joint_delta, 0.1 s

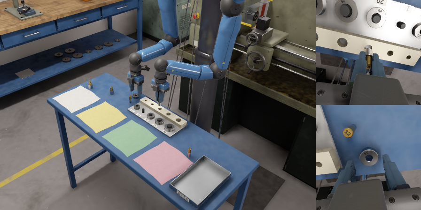R joints 2 -20 115 0 -93 -2, 337 -224 46, -1 0 -100, 0 -100 0, 55. L joints -41 -2 109 -1 -106 41, 366 -7 104, 0 0 -100, 0 -100 0, 13. Torso joints 816. Base. Camera 1488 921 1141, -62 -52 -59, -66 75 3

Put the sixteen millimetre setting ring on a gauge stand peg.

R499501470500530501500 L501500501500500499488 B500500500
